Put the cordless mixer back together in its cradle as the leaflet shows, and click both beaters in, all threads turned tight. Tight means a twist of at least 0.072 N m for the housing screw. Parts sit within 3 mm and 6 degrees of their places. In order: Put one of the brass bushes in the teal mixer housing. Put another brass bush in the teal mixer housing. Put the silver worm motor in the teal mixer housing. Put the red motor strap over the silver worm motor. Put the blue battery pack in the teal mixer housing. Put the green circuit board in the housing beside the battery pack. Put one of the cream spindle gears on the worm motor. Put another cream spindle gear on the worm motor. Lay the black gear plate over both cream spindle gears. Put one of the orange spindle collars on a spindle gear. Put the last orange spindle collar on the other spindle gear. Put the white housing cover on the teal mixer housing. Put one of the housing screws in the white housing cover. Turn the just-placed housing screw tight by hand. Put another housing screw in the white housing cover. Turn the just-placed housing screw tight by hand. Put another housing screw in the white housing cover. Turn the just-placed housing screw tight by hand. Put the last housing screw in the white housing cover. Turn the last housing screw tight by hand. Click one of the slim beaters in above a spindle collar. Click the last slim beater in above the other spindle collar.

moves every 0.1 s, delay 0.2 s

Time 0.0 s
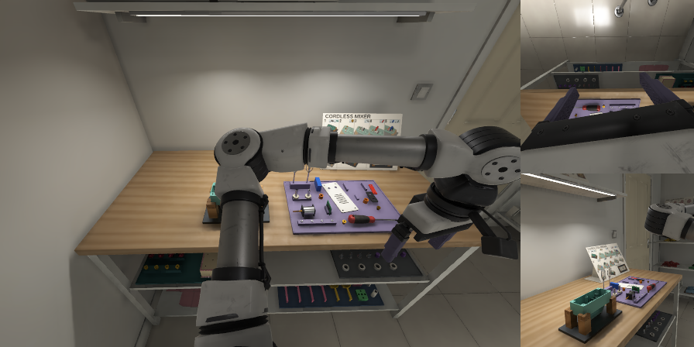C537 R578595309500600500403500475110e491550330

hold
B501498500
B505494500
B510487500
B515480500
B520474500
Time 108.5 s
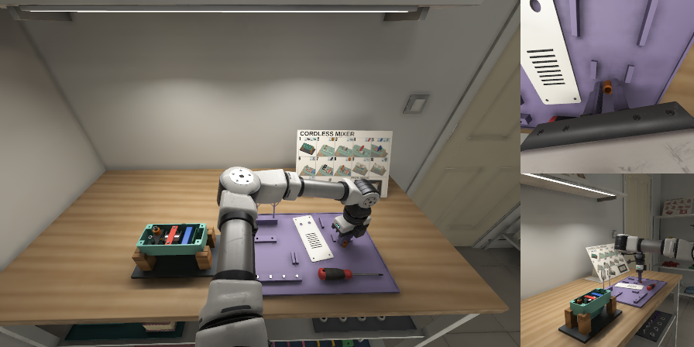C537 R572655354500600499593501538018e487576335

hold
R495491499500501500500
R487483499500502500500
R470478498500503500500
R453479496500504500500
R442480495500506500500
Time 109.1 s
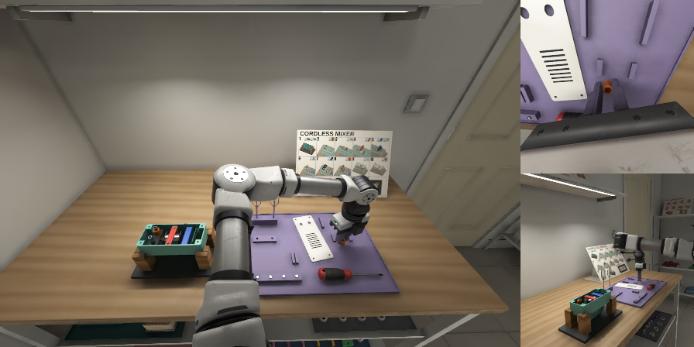C537 R568650353500600499593500536018e484573335

R438482495500507500500
R437484495500508501500
R436485495499508501500
R436486494499508501500
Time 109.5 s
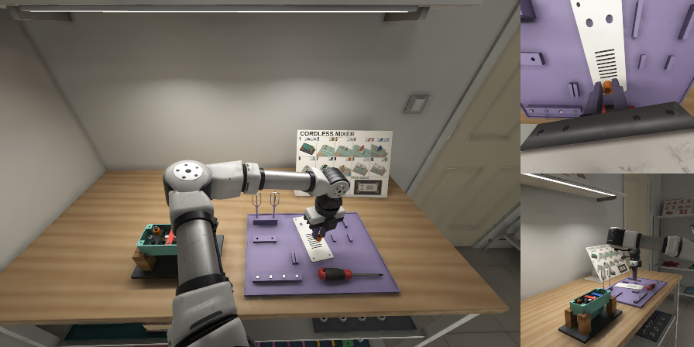C537 R544642351500600500596500527018e462567328

R436485495500509500500
R436485495500510500500e450497458
R436486495499510500500e455498456
R436487494499509501500e460497454
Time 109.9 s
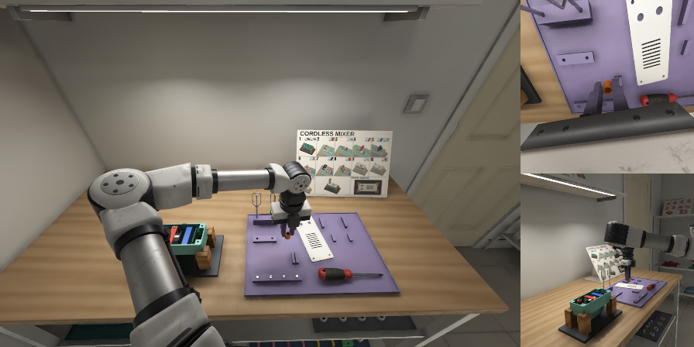C537 R518635349500600500599500515018e439562314

R436486494500509501500
R437485494500509500500
R437485494499510500500
R437486495500510501500
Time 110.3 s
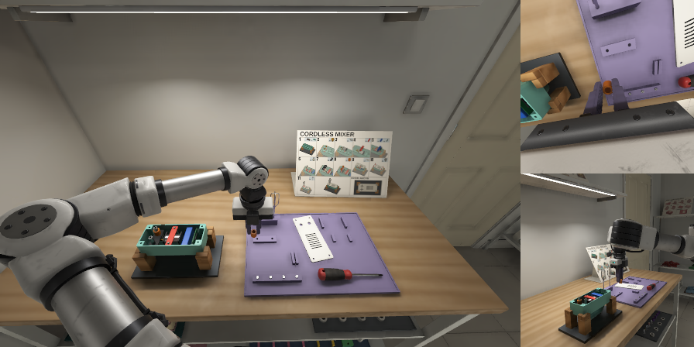C537 R487629346501600500600499499018e418561288

R437486495500509501500
R436485495500509500500
R436486494499509500500
R437487495499508501500
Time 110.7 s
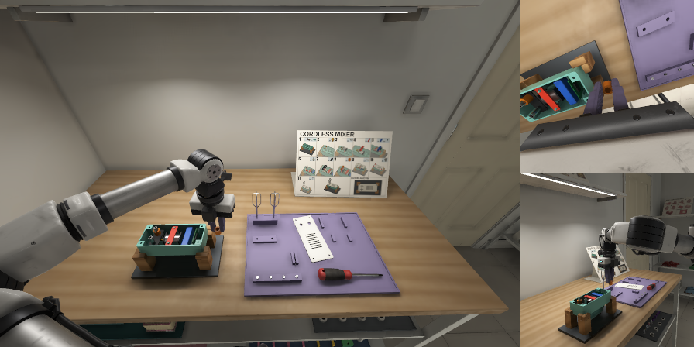C537 R464623344501600500599499487018e412561273

R437489495500508501500
R437492495500507500500
R440497494500506500500
R453504496500505501500
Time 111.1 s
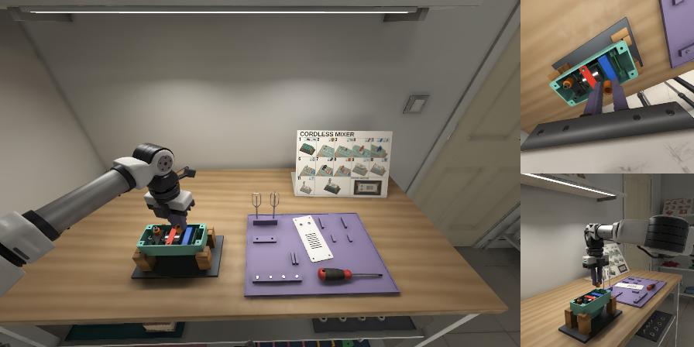C537 R437618341501600500597499475018e408561258

R467510497500503501500
R482512499500502501500
R492511500
R498507500
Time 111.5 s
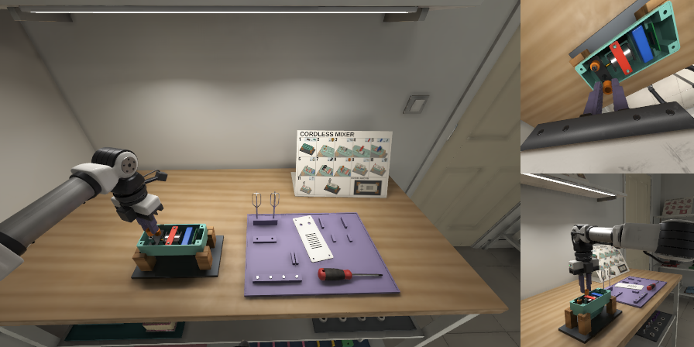C537 R419621340501600500595499469018e407564251

hold
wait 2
R500501501
R500502501
R500503501
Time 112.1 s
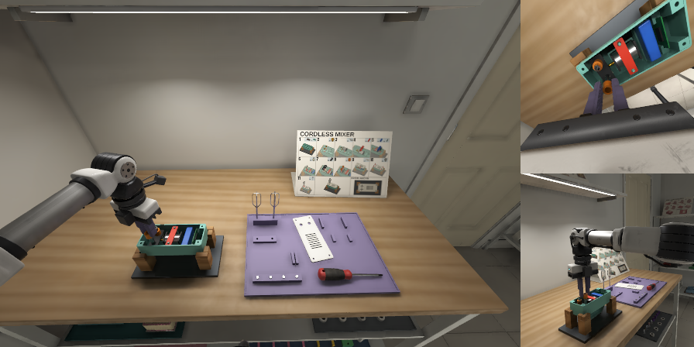C537 R418623340500600500595500469018e406566250

R500504500
R500504500
R500504500
R500505500
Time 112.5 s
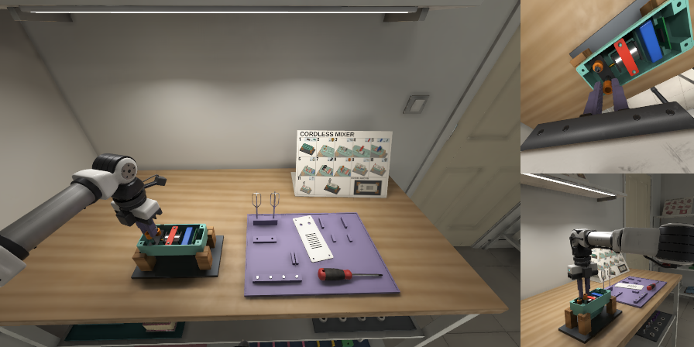C537 R418624340500600500595500469018e406566251

R500505500
R500505500
R500505500
R500505500
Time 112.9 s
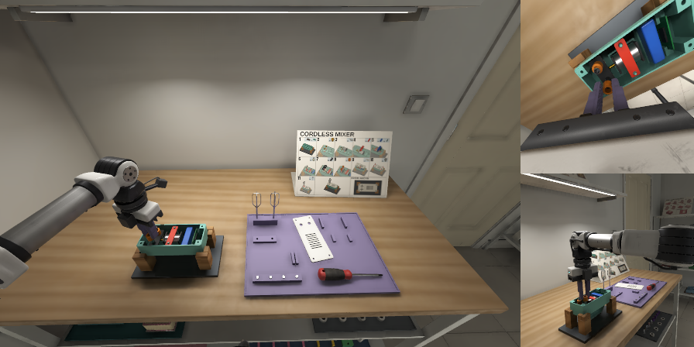C537 R418626340500600500595500469018e406567251

R500505500
R500505500
R500505500
R500505500
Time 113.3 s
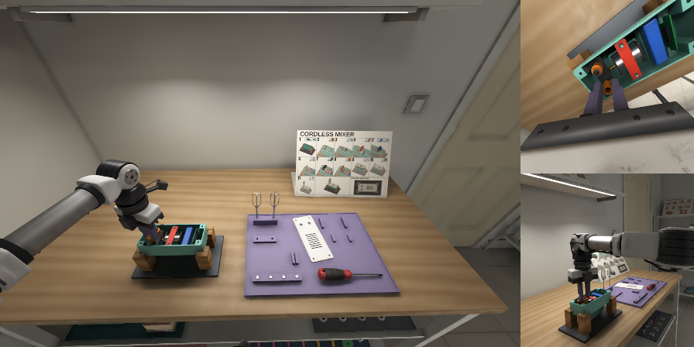C537 R418628340500600500595500469018e406568251

R500505500
R500505500
R500505500
R500504500
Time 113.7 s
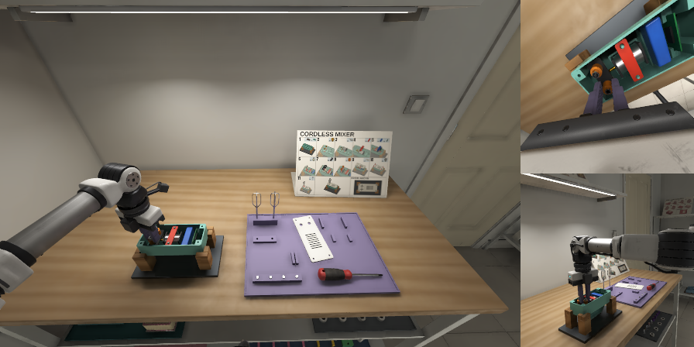C537 R418630340500600500595500469018e406569251

hold
hold
R500501500499500500510
R500501500499500500505
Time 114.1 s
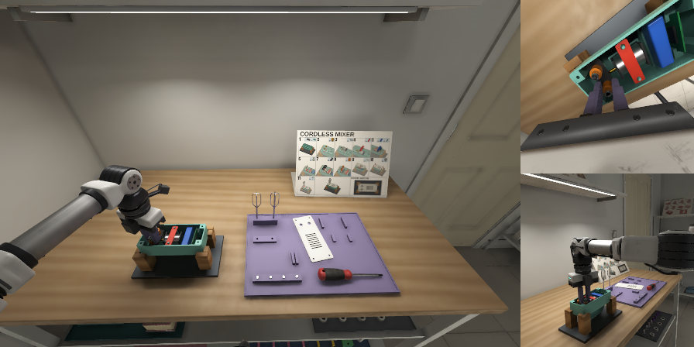C537 R418632340500600500595500469018e406570251

R500501500500500500500
hold
hold
hold
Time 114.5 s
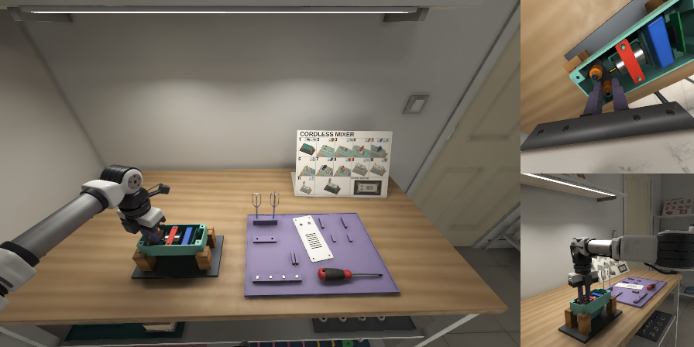C537 R418632340500600499595500469023e406570251

R500498500
R500492500
R500485500e501495500
R500481500e501494501
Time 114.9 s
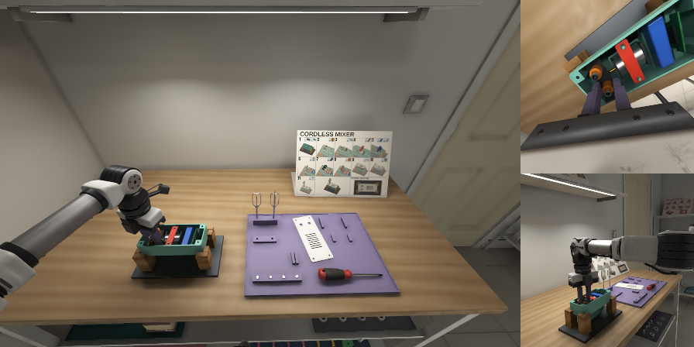C537 R418631340500600499595500469023e406570251

R500481500
R500488500
R500496500
hold
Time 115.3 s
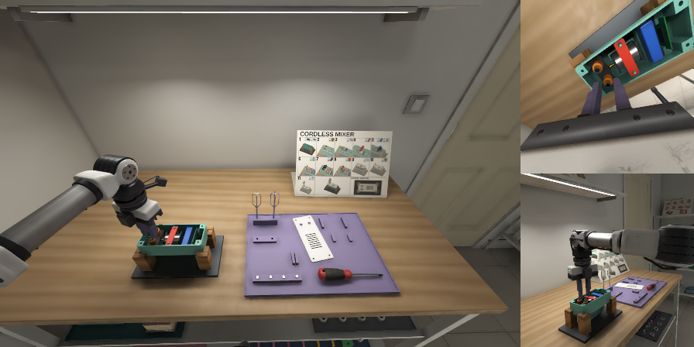C537 R418624340500600499595500469023e406567251

hold
R508492501500500500540
R518484503500498500540
R537486506500497500540
R553493509500495500540
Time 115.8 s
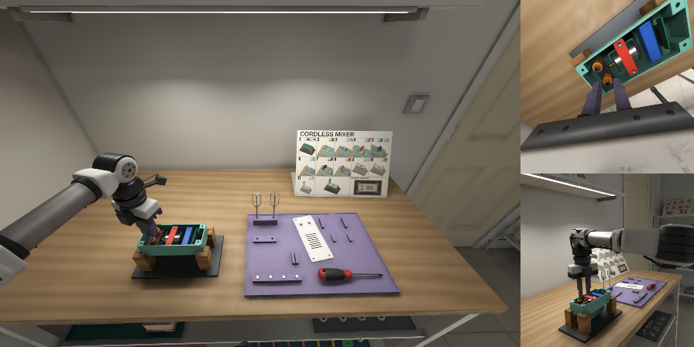C537 R420621340500600499595500469023e407565252

R564502511500494500540
R567508511500493500540
R568513511500492500534
R567514511500491499500
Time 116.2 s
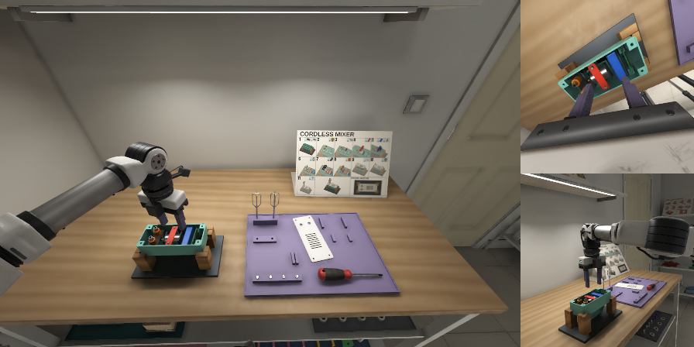C537 R439619344500600499597500475058e408562259

R567514511500491499500e515503546
R567515511500491500500
R567515511501491500500
R567514511501491499500
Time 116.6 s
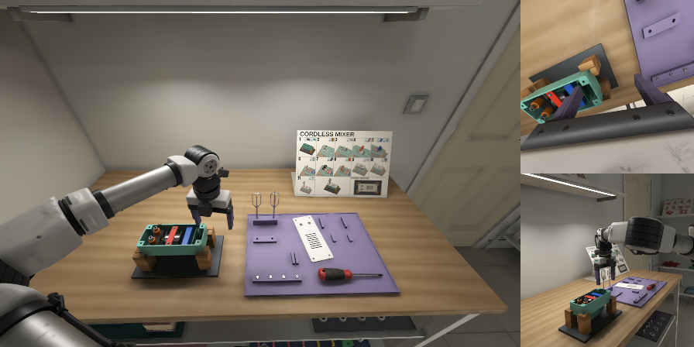C537 R471626349500600499599500489092e416561283

R567514511500491499500
R566515511500491500500
R567515511501491500500
R567515511501491499500e546511545
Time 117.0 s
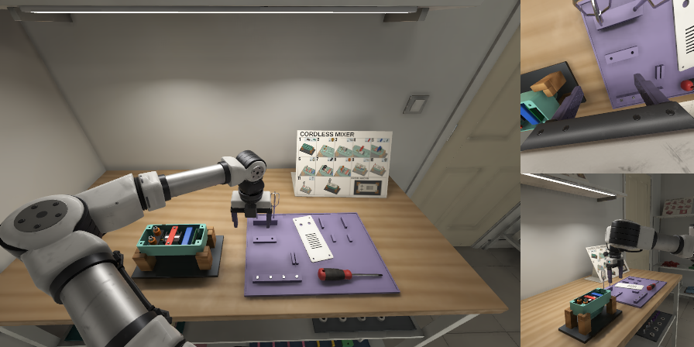C537 R496631353500600499600500501092e425562299

R566517511500492499500
R564521511500493499500
R559525510500493500500
R550528508501494500500
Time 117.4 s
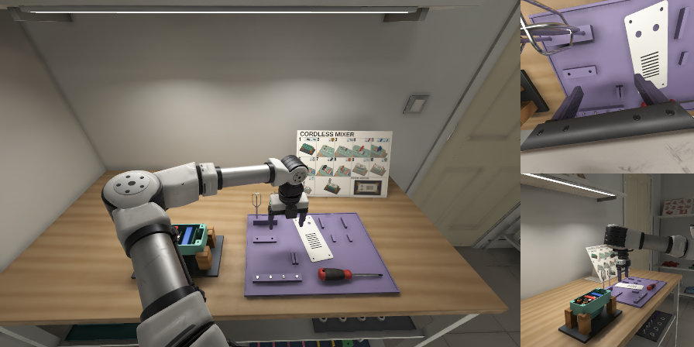C537 R524638358499600499599501514092e445565318

R533527505
R516521503501498499500
R504512502
hold
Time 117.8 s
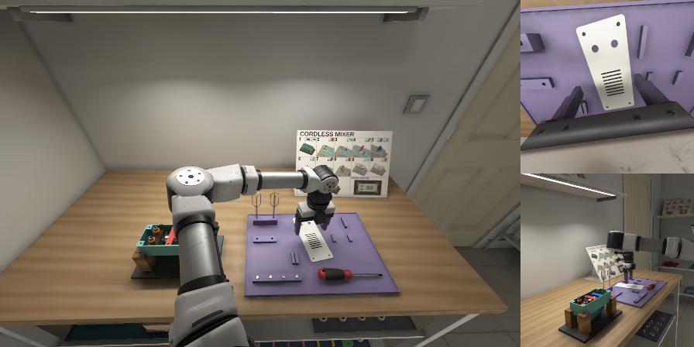C537 R545649361499600499598501521092e463572329

R500500500
hold
R500501500
R500507500
R500513500499501500500
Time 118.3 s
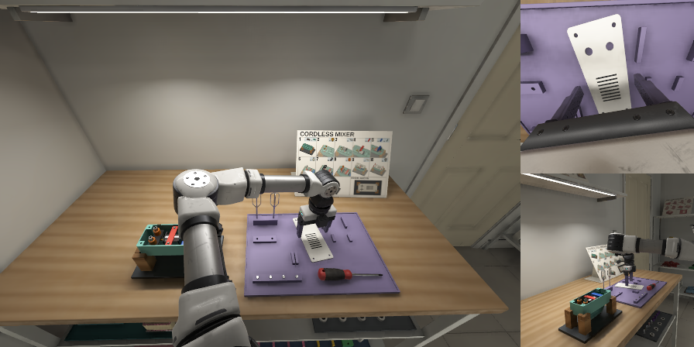C537 R546652361500600500597500522092e464573330

R500513500
R500510499
R500505499
R500502500
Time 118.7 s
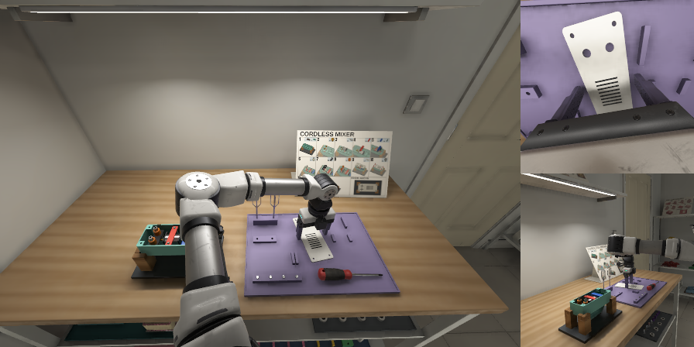C537 R546656361500600499598500522092e465576330

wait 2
R500500500500500500460
R500500500500500500460
R500500500500500500460
hold
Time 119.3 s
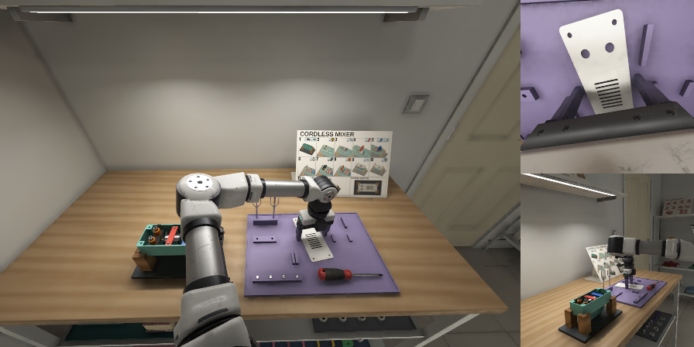C537 R546658361500600499598500522092e465576330

R500500500500500500460
R500500500500500500490
R500500500500500500490
R500500500500500500490
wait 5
R499489500500499500500
R497476498500497500500
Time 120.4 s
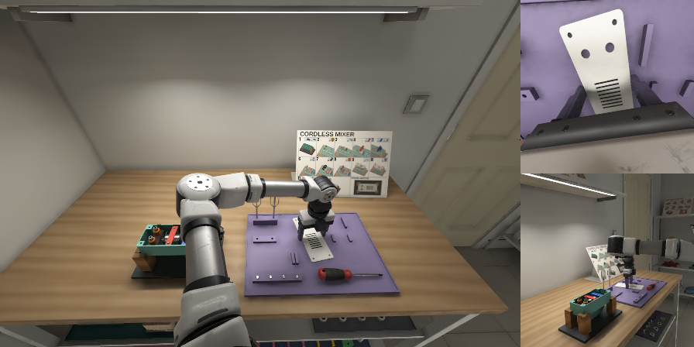C537 R546658361500600499598500522079e465576330

R487464492500493500500
R475458486500489500500
R462460480500486500500
R453468474500484500500e453479470
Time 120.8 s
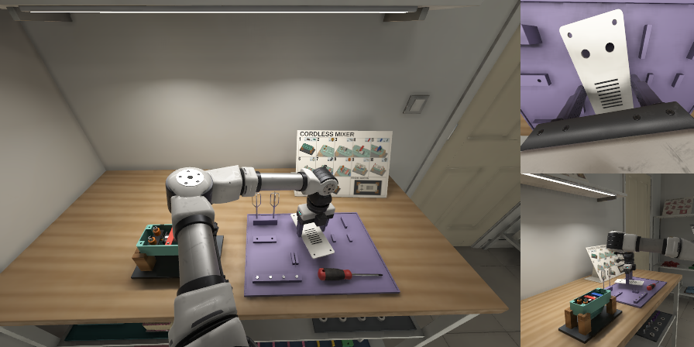C537 R542647359500600499596500529079e461571329

R447477471499481500500
R444483470499480500500
R443486471499479501500
R442488473499478501500
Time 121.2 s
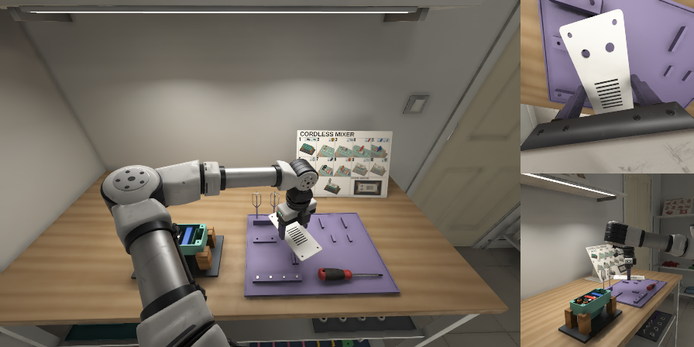C537 R520633347501600500584499555079e438560312

R440488477499477500500
R438488481500477500500
R437487487500477500500e469494440
R437487492499477500500e475497443
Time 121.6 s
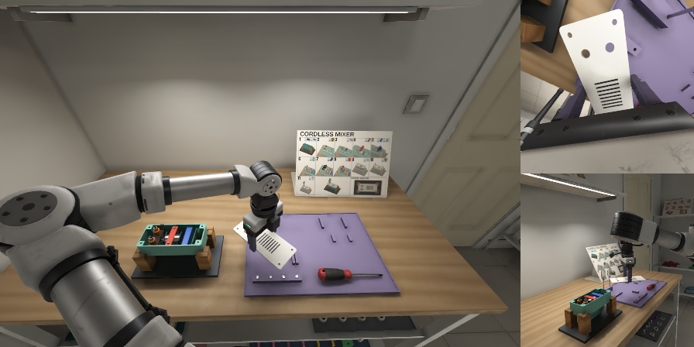C537 R498628338501600500565500576079e424556295

R436487499499478501500e482497450
R436488504500478501500
R437488509500479501500
R437489512500480500500
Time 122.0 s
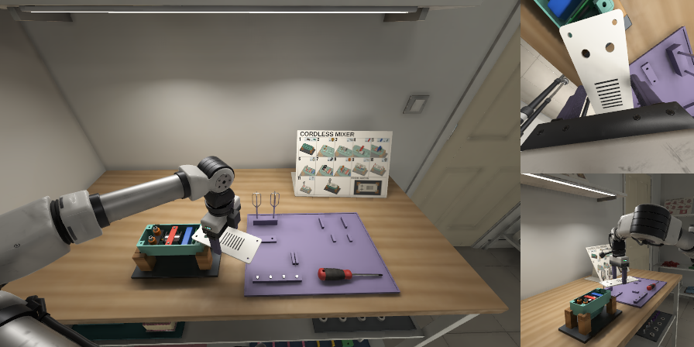C537 R472623335501600499537500593079e413554270

R438492514500482500500
R440497514500484500500
R451505512500488501500
R464512509500491501500
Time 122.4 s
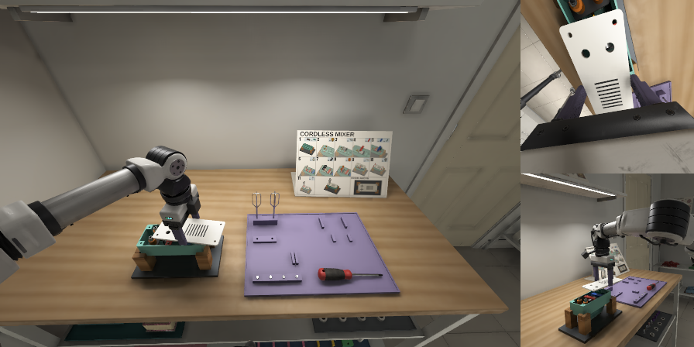C537 R442619341501600499507501600079e410553257

R480515505500495501500
R492513503500497501500
R499507501
hold
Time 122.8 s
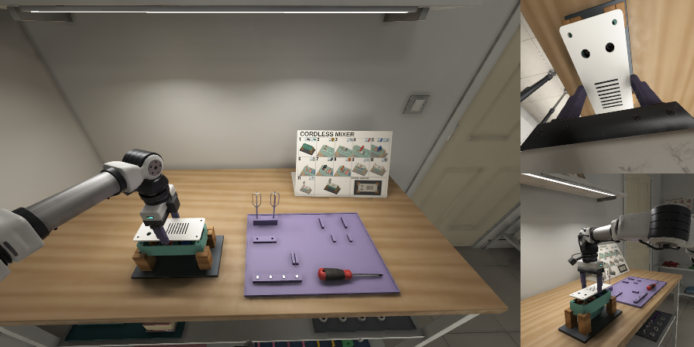C537 R432624343500600499498501600079e409556257

hold
R500500500
R500501500
R500503499500501499500
R500503499
R500503500
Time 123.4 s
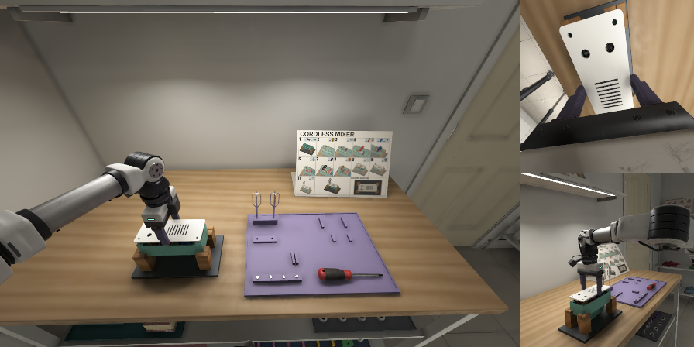C537 R432625343500600499497501600079e409556257

R500504500
R500504500
R500504500
R500504500
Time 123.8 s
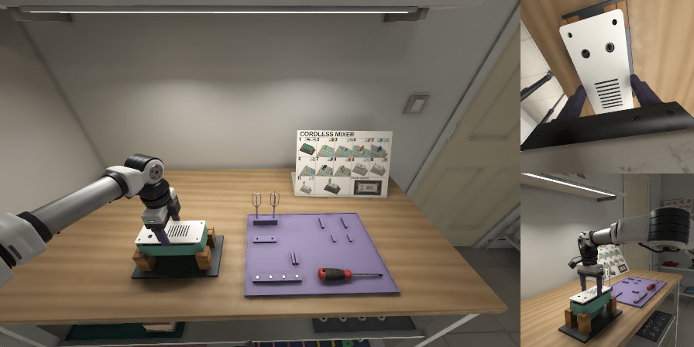C537 R432627343501600499498501600079e409557257

R500504500
R500504500
hold
hold
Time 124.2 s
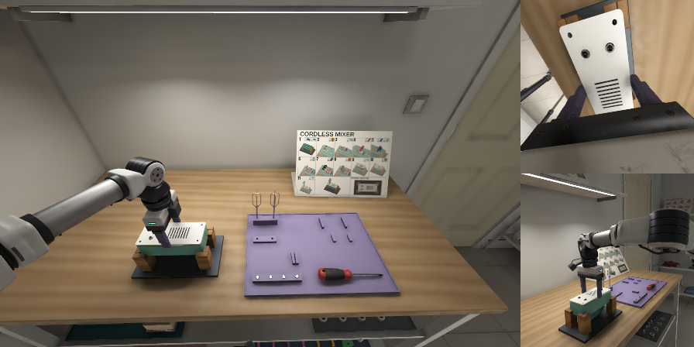C537 R432629343501600499498501600079e409558257

R500500500
hold
hold
hold
R500500500500500500510
R500500500500500500509
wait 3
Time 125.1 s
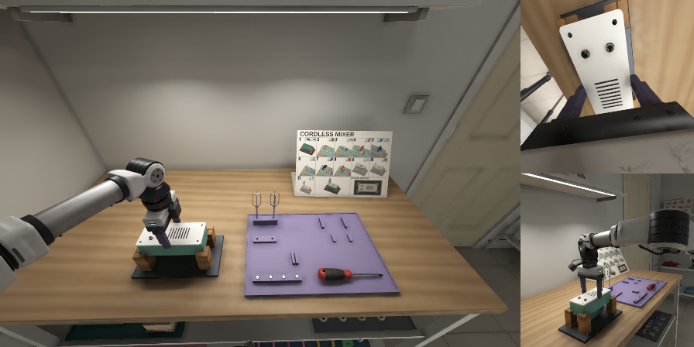C537 R432629343501600499498501600083e409558257

hold
hold
R500496500
R500490500
R500486499
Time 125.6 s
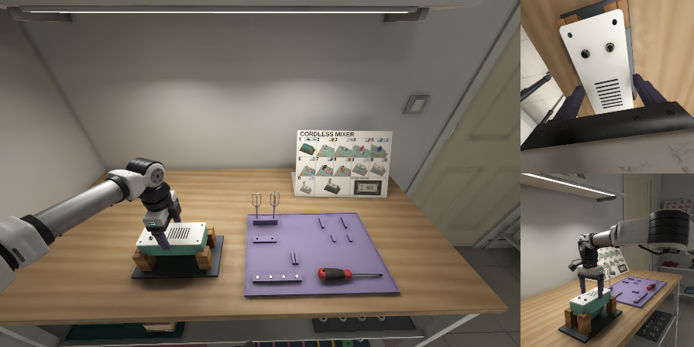C537 R432629343501600499498501600088e409558257

R500486499
R500491500
hold
hold
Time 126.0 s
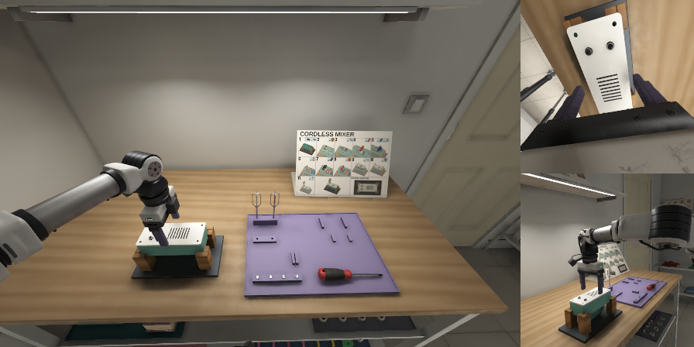C537 R432623343501600499498501600088e409555256

R500500500
R501499500500500500460
R506493498500501500460
R513487496500504500460
R529492490500508501500
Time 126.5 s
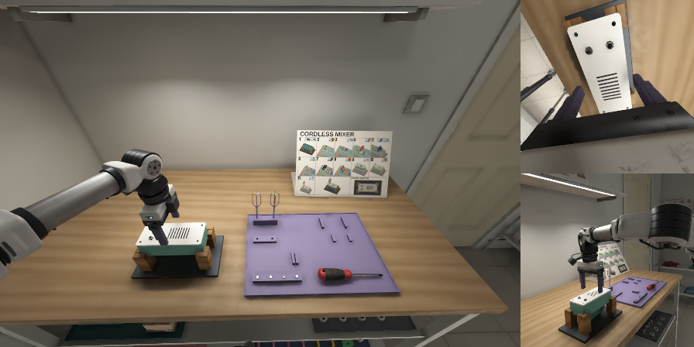C537 R432623343501600499498501600088e410555256

R546503484500512500460
R556514482500515500461
R558520482499518500500
R558524481499520500500
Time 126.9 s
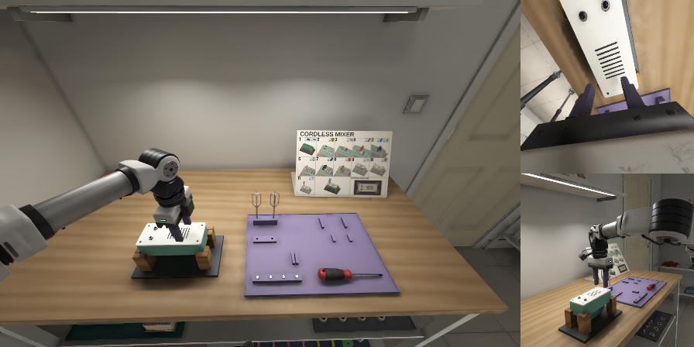C537 R447621338500600500511500599048e410553256

R557526481500520500500e501512525
R556528482500519500500
R556529482500519500500
R553529483500517499500
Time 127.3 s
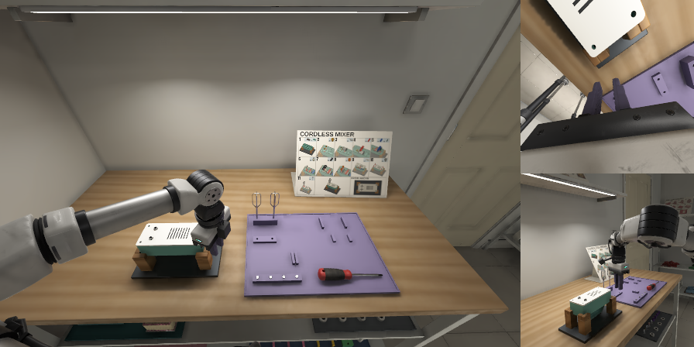C537 R471632330499600499539501592021e411555264

R549529484500515499500
R536526488499510500500
R522521493500506500500
R510512497
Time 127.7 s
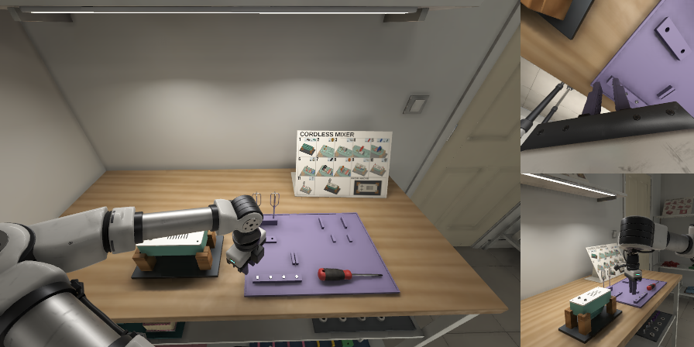C537 R493644323499600499560501580021e415560281

hold
hold
hold
R501507500
R503514500500500499500
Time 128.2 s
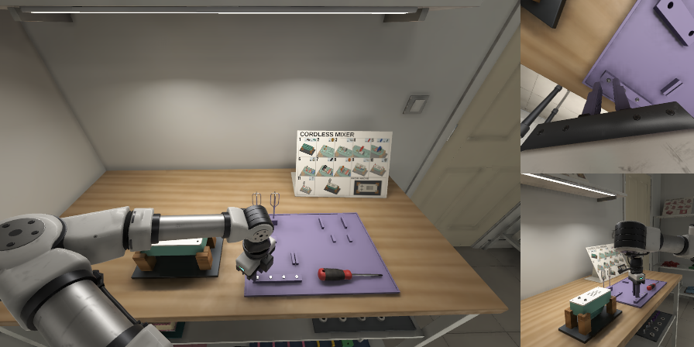C537 R497648322499600499562501578021e418563288

R502514500
R500510501
R500505500
hold
